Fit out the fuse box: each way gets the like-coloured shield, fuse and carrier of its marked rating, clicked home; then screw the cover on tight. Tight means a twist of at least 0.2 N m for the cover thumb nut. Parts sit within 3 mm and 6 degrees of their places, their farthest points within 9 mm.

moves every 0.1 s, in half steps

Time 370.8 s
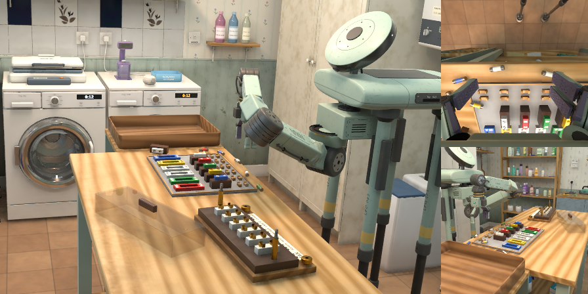C516 R533653787500600500530500405120e542614699

hold
R500494500
R500480500e500482500
R500466500e500464500
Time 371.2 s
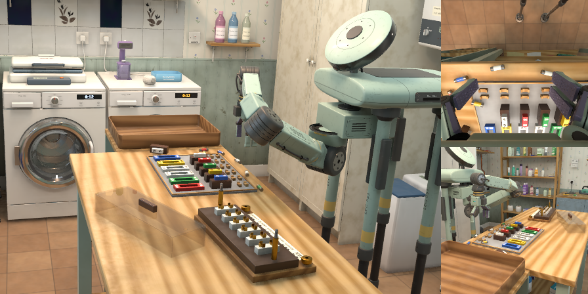C516 R533650787500600500530500405120e542613700

R500460500e500456500
R500468500e500466500
R500484500e500482500
hold
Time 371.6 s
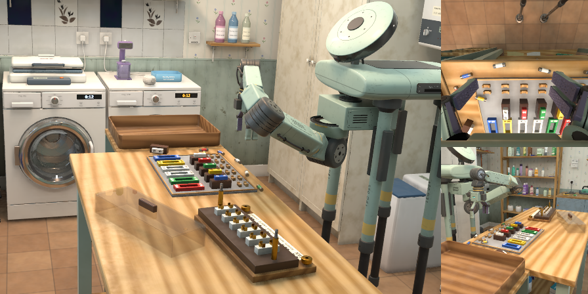C516 R533645787500600500530500405120e542606700

hold
hold
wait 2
B500505500
B500514500
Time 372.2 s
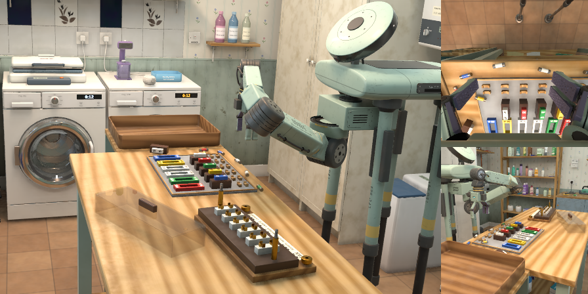C516 R533645786500600500530500405120e542606699

B500524500
B500530500
B500530500
B500524500
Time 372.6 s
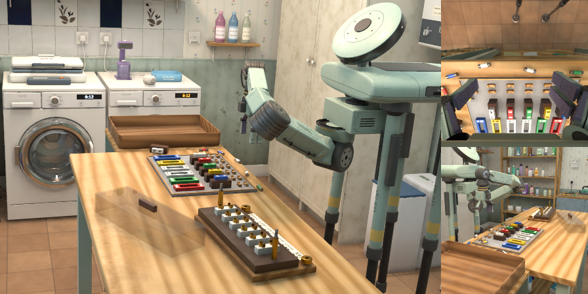C516 R537645774500600500530500405120e545606689

B500515500
hold
hold
hold
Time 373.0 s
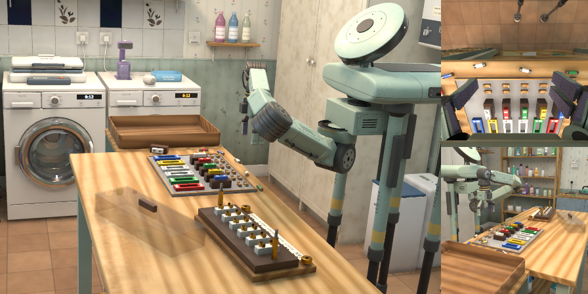C516 R537645772500600500530500405120e547606685

hold
hold
hold
hold
R492490499
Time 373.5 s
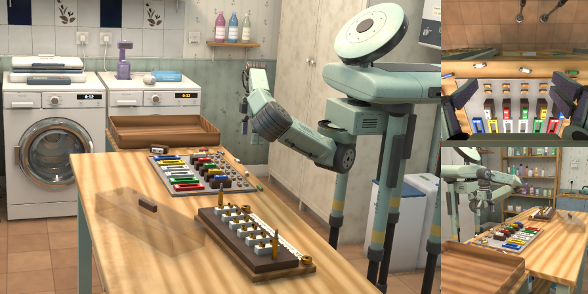C516 R537645772500600500530500405120e546606685

R480482496500500500460
R451484490500500500460
R421496484500500500460
R400508477500498500460
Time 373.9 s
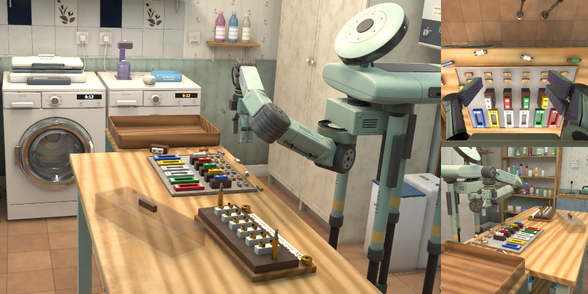C516 R526642770500600500530500405105e545607686

R390514476500498500460
R388520474500500500460
R386522476500500502460
R388526476498500502464
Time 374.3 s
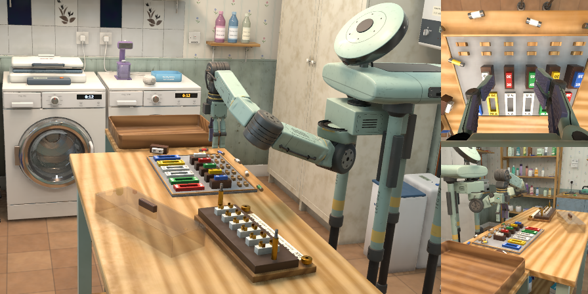C516 R503646765501600501531500405069e541613687

R388526474498498502500
R390530476
R394536478
R402546479
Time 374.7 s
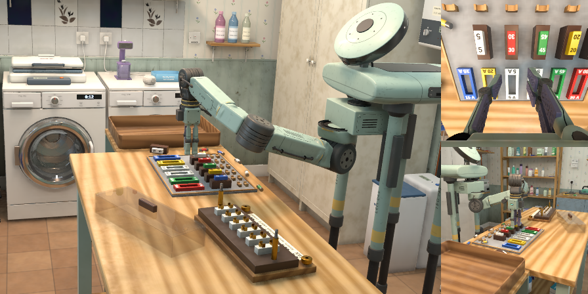C516 R481653760501600500532500405047e535618692

R421550484
R449548490
R478538496
R496520500
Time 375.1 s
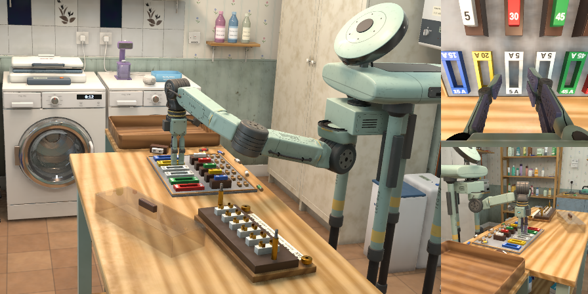C516 R472662758501600500532500405047e532623695

R500506500
hold
hold
R498512500
R498522502500498502500
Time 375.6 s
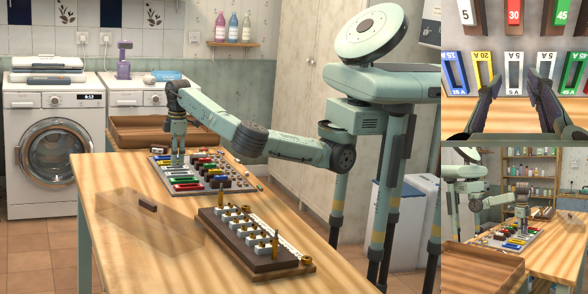C516 R472662758500600500532500405047e532623694

R500526502
R502522500
R500514500
hold
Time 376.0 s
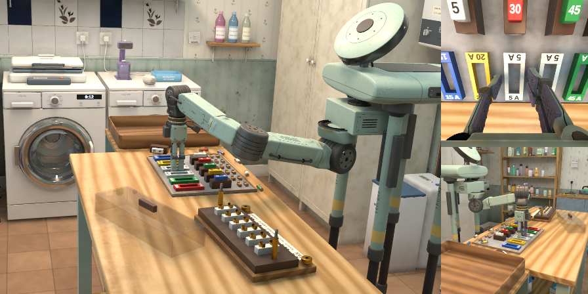C516 R472667758500600500532500405047e532625693

hold
R500498500500500500479
hold
hold
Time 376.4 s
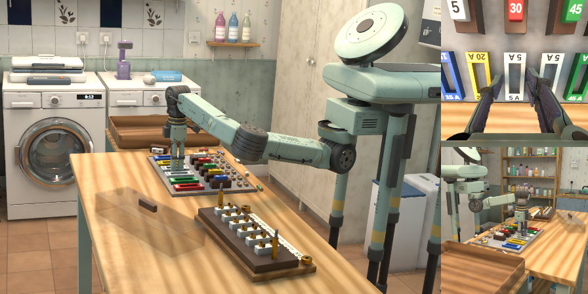C516 R472667758500600500532500405040e532625694

hold
hold
hold
hold
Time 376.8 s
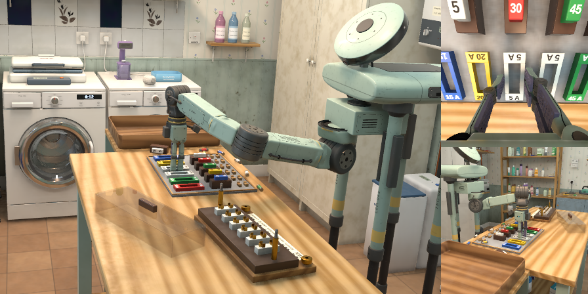C516 R472667758500600500532500405035e532625694

hold
R500498500
R500486498
R502470494
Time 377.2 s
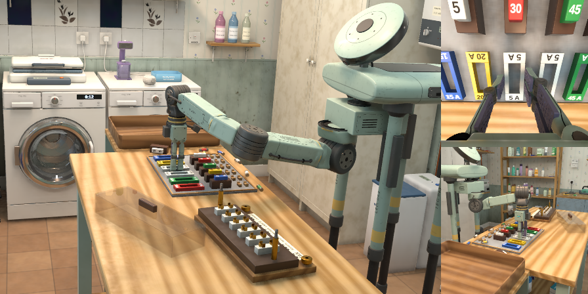C516 R472666758500600500532500405035e532625694

R512452471e523458484
R524444442500498500500e543442465
R534446417e558452446
R539454405
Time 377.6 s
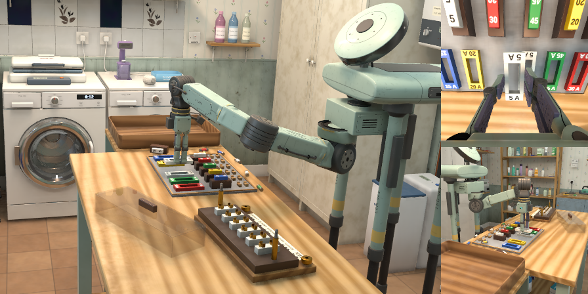C516 R476656748499600500533500406035e540616687

R540466397500498498500
R542470393500496498500
R542476393
R542478391500498498500
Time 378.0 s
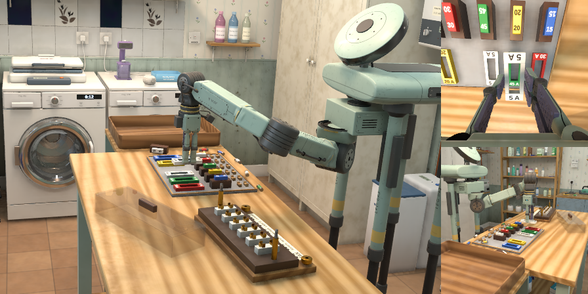C516 R484649727499600501535501406035e553615674

R542480391
R542478393500498498500e577486456
R544478392e584474464
R544478392498496500500e580478470
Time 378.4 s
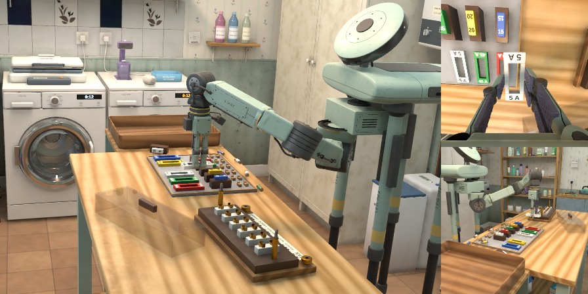C516 R493645704500600501536501407035e569612664

R542480393e570496473
R542480393e562502475
R542478393500498498500
R542478391
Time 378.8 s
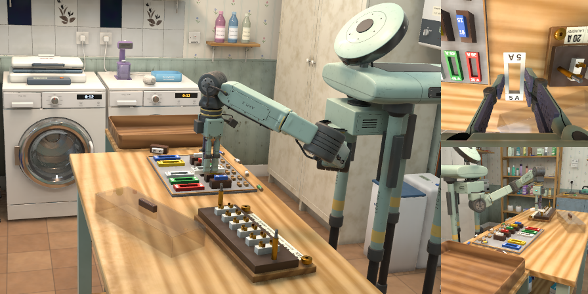C516 R502640682500600500538501407035e583612659

R542480391500498500500e559488490
R542482395498498500500e560474498
R544482392498496500500e554480498
R544488390
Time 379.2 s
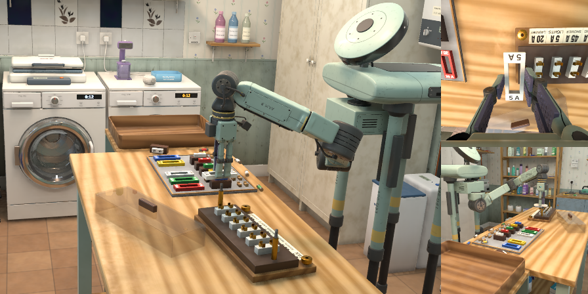C516 R511636660499600500539501408035e595610658

R542502391
R540518397500498500500
R532542417
R523562438498498500500
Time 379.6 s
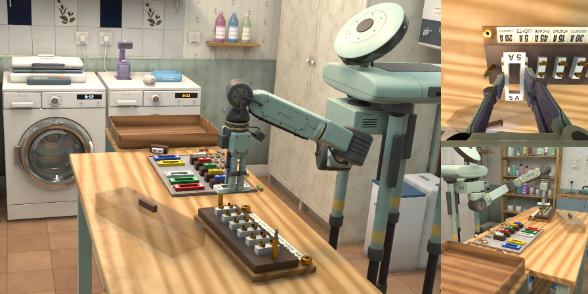C516 R519640640499600501541501409035e601614655

R512558469498498498500
R505544488
R500522500
hold
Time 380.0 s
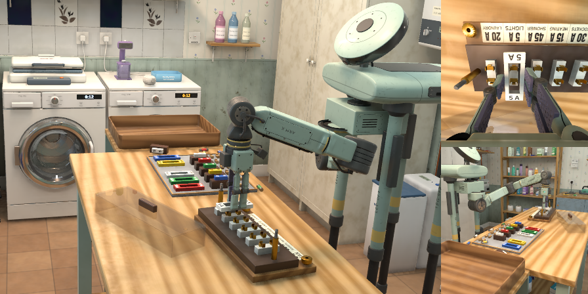C516 R521649635500600500541500409035e604618654

hold
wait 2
R498510500
R498522500
R498536500
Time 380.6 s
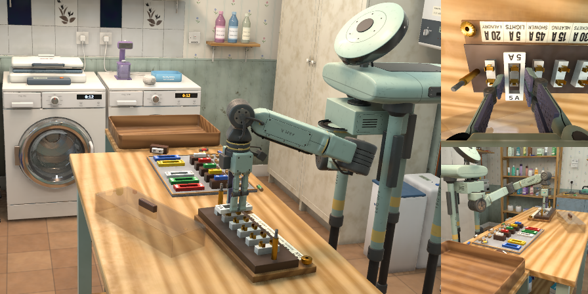C516 R521651635500600500541500409035e604619653

R498540500500502502500e512504499
R498534500e512494501
R500524500e512490503
R500512500
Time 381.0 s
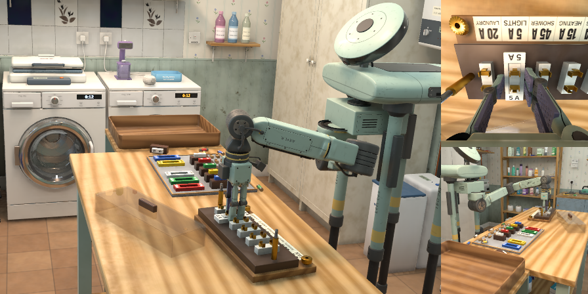C516 R520658636499600500541500409035e606620653

hold
hold
R500502500500500500510
R500502500500500500505
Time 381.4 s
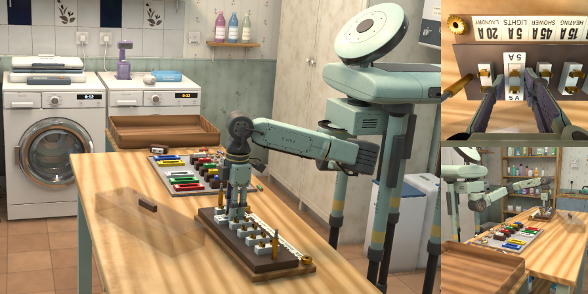C516 R520659636499600500541500409038e606619653

hold
hold
R500496500
R500486500
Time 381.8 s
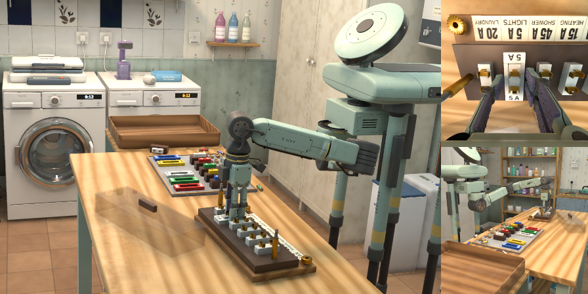C516 R520658635499600500541500409040e607619653

R500472500500498500500
R500452502500492500500
R498438506500484500500
R492424521500472498500
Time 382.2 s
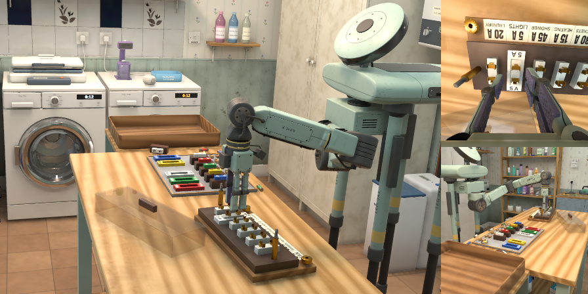C516 R520648636499600500548500412040e605615655

R483426537500464498540
R474438558500462500540
R469458574500462500540
R464480585500460500540
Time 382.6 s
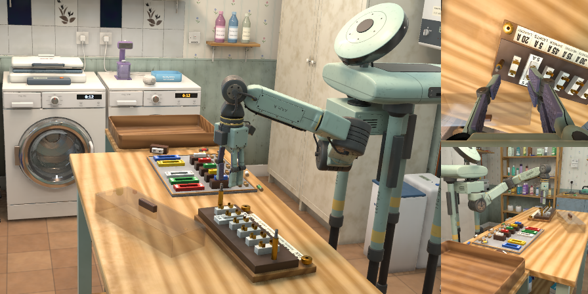C516 R515636649500600500570500428055e600606659

R462498585500460500540e477472516
R462510585500462500540
R464516587500460500539
R463520589502460500500e464500507
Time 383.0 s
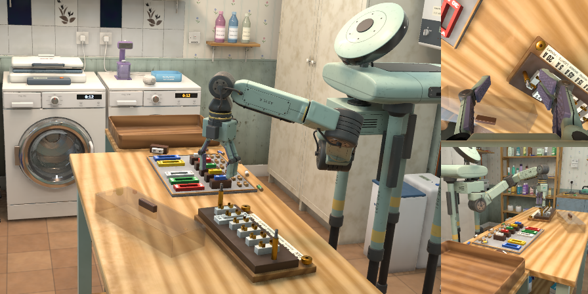C516 R507639667500600499587499451090e595601662

R462522587502460502500e458510503
R462522585500460502500e456512503
R464524585500460500500e448518504
R462524587500460500500e446514508
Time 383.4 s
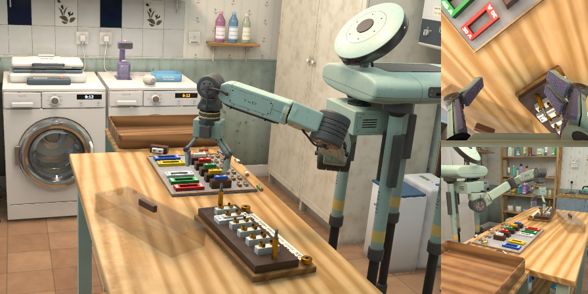C516 R499643685500600499597500477107e585604663

R462526585500462500500
R464528583500462502500e449508514
R466532583502462502500e445520512
R466540581502460502500e445518516
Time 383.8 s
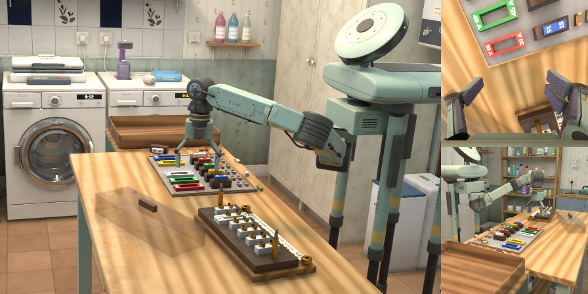C516 R492650702500600500600500504107e574606665

R467546575500460500500e449510520
R475552562500462500500e453526512
R480558550500466502500e460540503
R490552525502478500500
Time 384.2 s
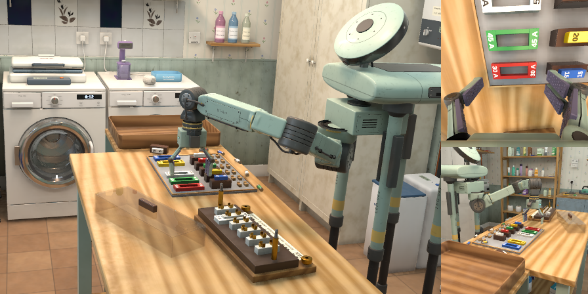C516 R487661714500600499596500529107e564611668

R497536510502490500500
R498518500
R500508500
hold
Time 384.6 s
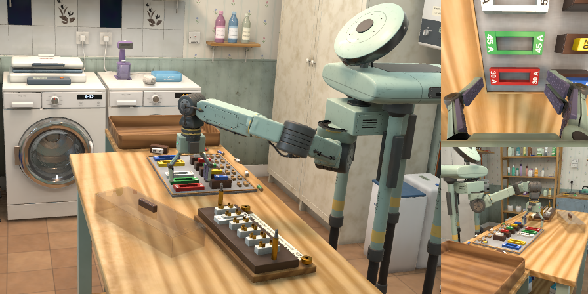C516 R486664714500600500595500532107e563613668

hold
R500510498
R500520498
R500526498
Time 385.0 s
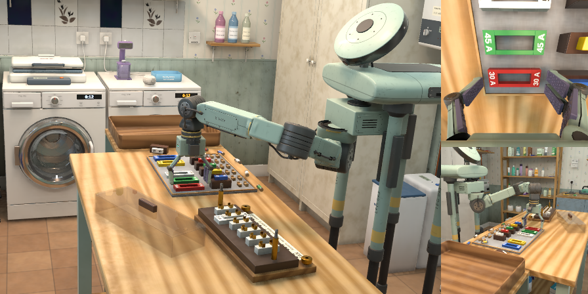C516 R487667714500600500595500532107e563614667

R500522500
R500514500
hold
hold
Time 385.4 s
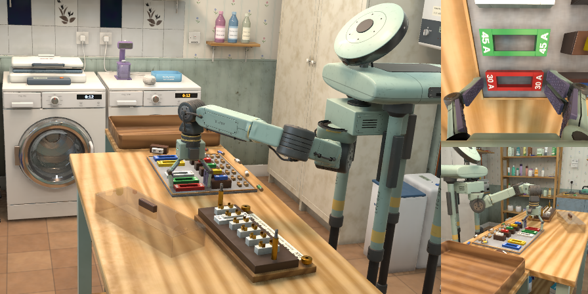C516 R486669714500600500595500532107e563616667

R500500500500498502479
hold
R500498500500500500500
hold
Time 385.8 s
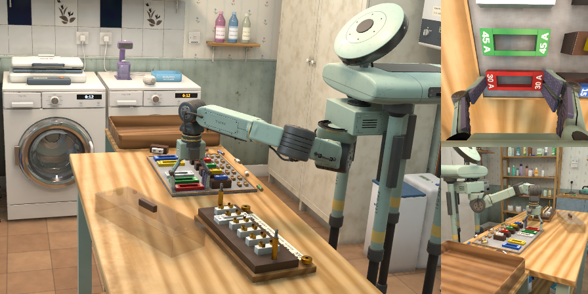C516 R486669714500600500595500532096e563616667

hold
hold
hold
hold
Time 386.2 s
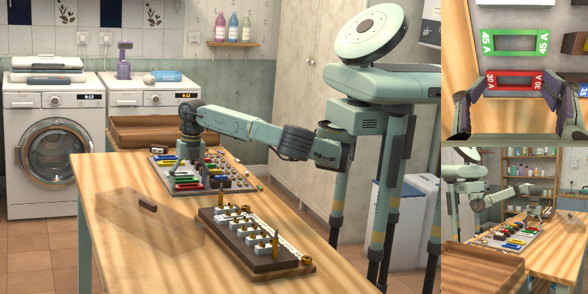C516 R486669714500600500595500532095e563616667

R500498500
R500486500
R502470498
R505440488
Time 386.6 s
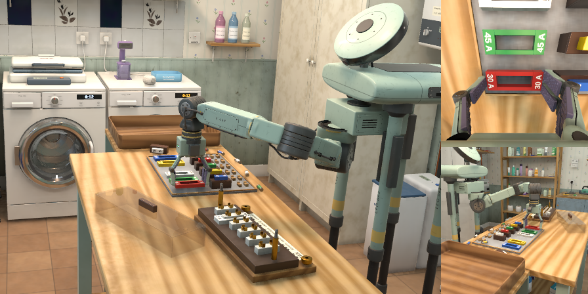C516 R487665714500600500595500532095e563614667

R512418473500498500500
R522416448
R533422425500496500500
R537440411
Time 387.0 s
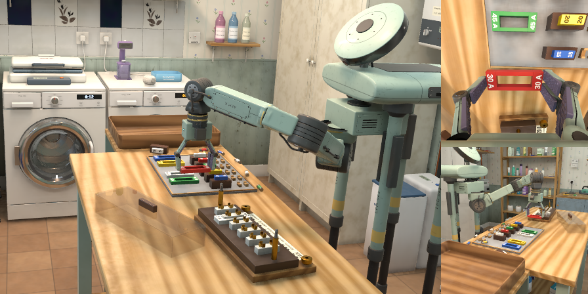C516 R492648702499600500594501534095e571608666

R543454403
R544468396498498498500
R546476392
R546480394500498500500
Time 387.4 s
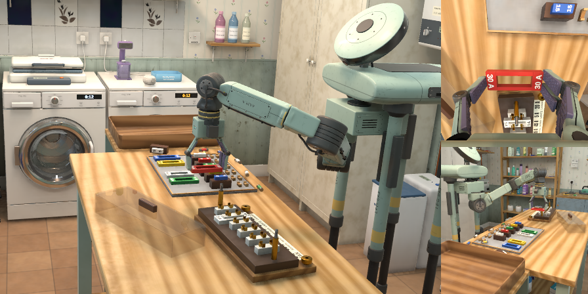C516 R501642681500600500594500535095e583608661

R546484392500496500500
R546484392
R546484392
R546484394498498498500
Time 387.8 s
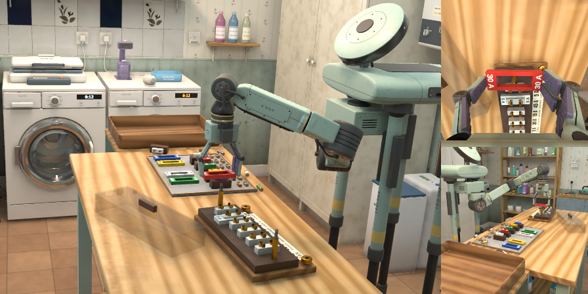C516 R511638659499600500593500536095e594609658

R546486392
R544486394498496500500
R546484392
R546484394500498500500
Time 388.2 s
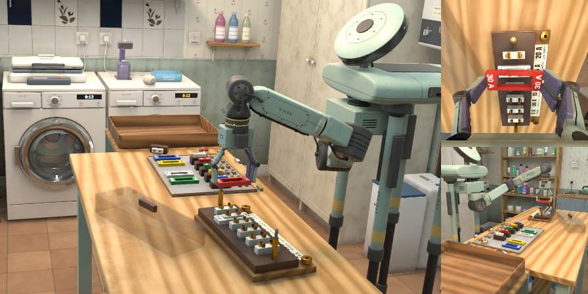C516 R520635637499600500593500538095e600610657

R548488390
R546494390498498500500
R544504394498496500500
R544522396
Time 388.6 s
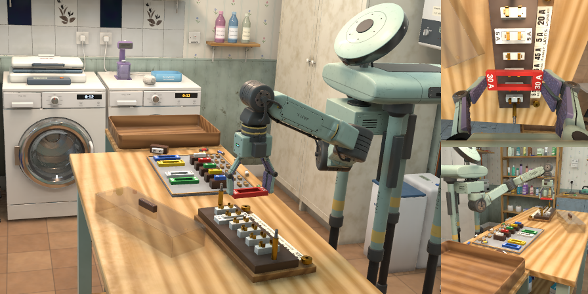C516 R530635615499600501592500540095e601610657

R539542405498498498500
R529566428
R517578455498498500500
R508570477498498500500
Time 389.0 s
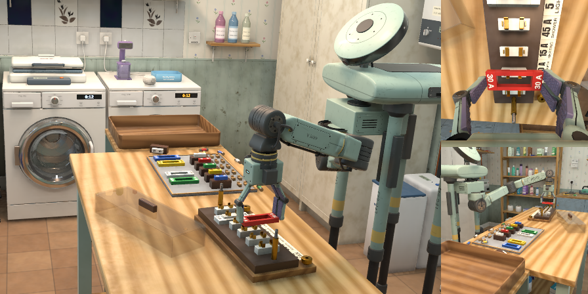C516 R536648602500600500591500541095e602616654

R501548492
R498524500
hold
hold
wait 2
